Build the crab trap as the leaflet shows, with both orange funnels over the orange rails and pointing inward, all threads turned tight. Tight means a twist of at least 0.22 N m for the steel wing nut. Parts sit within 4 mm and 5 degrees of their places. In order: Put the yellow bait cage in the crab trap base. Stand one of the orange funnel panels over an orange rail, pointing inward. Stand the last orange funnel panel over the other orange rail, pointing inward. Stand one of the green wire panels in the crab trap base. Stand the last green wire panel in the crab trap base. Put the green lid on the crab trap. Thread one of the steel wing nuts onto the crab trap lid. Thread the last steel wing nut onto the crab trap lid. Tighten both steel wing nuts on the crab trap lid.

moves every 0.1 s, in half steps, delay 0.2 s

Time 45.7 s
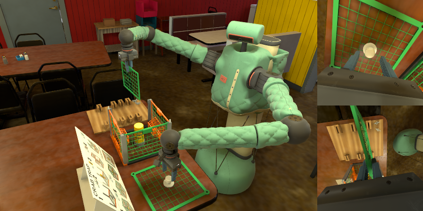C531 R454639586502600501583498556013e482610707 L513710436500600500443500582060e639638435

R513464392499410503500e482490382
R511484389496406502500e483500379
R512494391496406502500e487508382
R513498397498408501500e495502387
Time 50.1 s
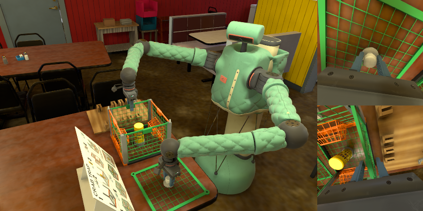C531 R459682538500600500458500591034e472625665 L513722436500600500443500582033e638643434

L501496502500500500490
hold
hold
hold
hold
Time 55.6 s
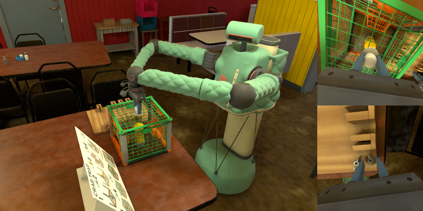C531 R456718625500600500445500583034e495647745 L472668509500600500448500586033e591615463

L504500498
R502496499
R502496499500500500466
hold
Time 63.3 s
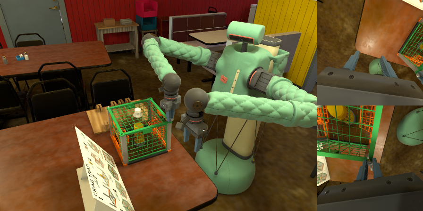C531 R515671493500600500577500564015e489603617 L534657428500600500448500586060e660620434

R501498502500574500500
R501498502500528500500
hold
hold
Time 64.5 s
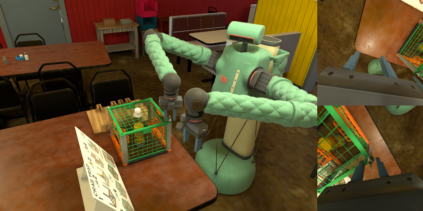C531 R515669493500600501600500506034e492595617 L534657429500600500444500583057e660620434

R481470547498484501500 L481496567500410500500e468486507
R468484577498476501500 L480494571500406500500e466484508
R456494597500468500500 L481498569500406500500e466486508
R454498607500464500500 L481496567500406500500e467484510
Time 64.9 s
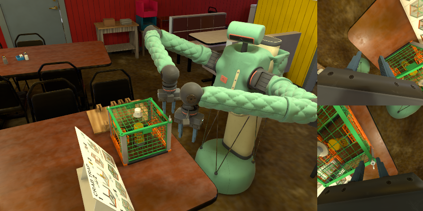C531 R513662500500600500599500514034e492592623 L530656441500600500408500540050e657617435

R457498608500464500500 L483496566500408500500e465484510
R454496611502464499500 L484496565500404500500e463484511
R453496614502464499500 L483496568500402500500e462482512
R451498614500462500500 L481496569500402500500e459478515
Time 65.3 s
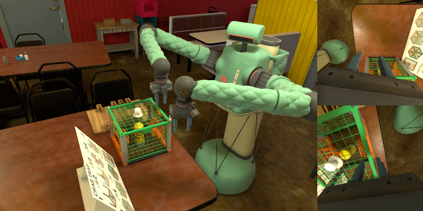C531 R502662523500600499592501540034e484594646 L526657455500600500405500470050e652612437

R453498614500462500500 L480496570500404500500e457478516
R453498614502464499500 L480498570501404502500e458476518
R451498614502462499500 L481498569501402502500e458472520
R453500614501462502500 L482496571500402500500e455472521
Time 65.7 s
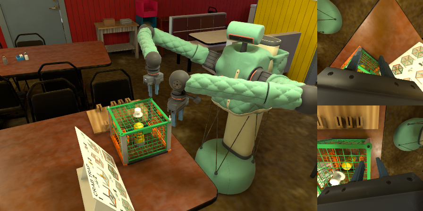C531 R492662548500600499576500565034e480600671 L522656470500600500450500413050e646606441

R453502614501462502500 L481496569500402500500e452470525
R451510614500462500500 L481498569500404500500e453468527
R453518609500464500500 L485502561500414500500e456474525
R455528608502464499500 L490512543500436500500e464486518
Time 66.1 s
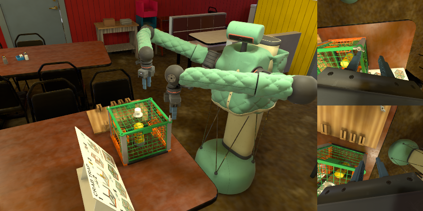C531 R481663573500600500554501584034e481607697 L517657485500600500521500402050e639598445

R457538603502464499500 L495524524500464500500e472500510
R458550596501468502500 L499522507501484502500
R463566592501470502500 L503512501
R470580578500472500500e519552559
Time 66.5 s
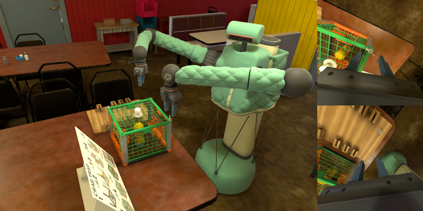C531 R470671596500600499530501596034e485618720 L515660493500600500559499419050e634593449

R474594566502476499500e515546546 L504500500
R480604550503484501500e508544529
R487604531501490502500e502540514
R493594518500494500500e496532502
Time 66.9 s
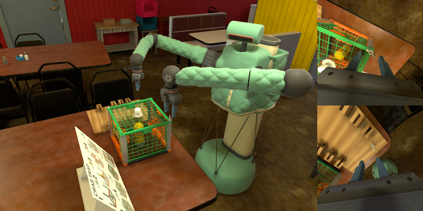C531 R463690613500600500511500599034e490630736 L515662493500600500559500420050e634594449

R499570509500496500500
R502544504 L504496498
R503522501
R502506499
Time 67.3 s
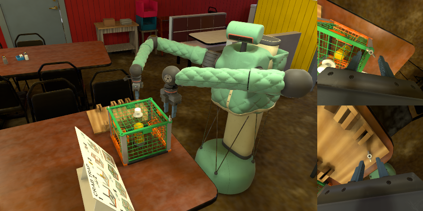C531 R462709617500600500506500600034e491637739 L515662493500600500559500419050e634594449

hold
hold
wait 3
R503494497 L505498496
R504494494
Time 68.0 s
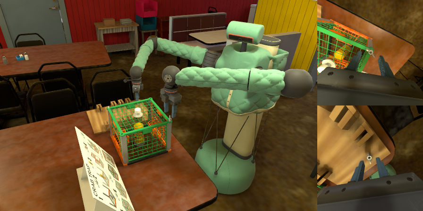C531 R462711617500600500506500600034e491638739 L515662493500600500559500419050e634594449

hold
hold
R503498501 L502498499
L502500499
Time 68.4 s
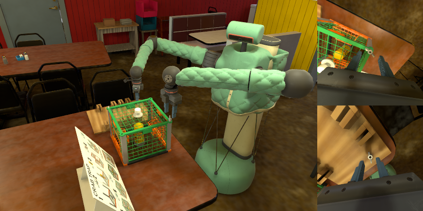C531 R462711616500600500506500600034e491638738 L515662493500600500559500419050e634594449

R502508499 L504514500500496500500
R500522500 L505532502500490500500
R500530500 L504538500
R502532499 L502534499500496500500
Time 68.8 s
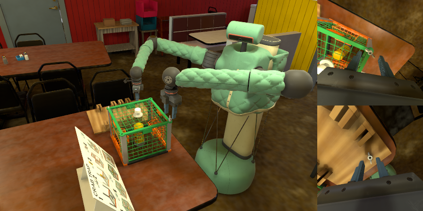C531 R462713616500600500506500600034e491638738 L515664493500600500561500421050e634594449

R502526499 L504518498
R502518499501500502466 L504504500500500500460
R504506498 L504498500500500500460
R504500500 L503498501500500500460
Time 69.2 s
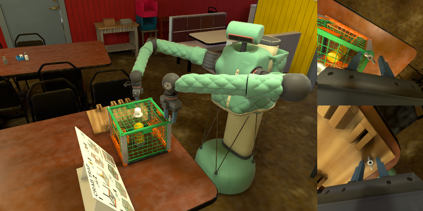C531 R461720616500600500506500600034e490641737 L515671493500600500563500423050e633597448

L502498499500500500460
L504496498500500500477
hold
hold
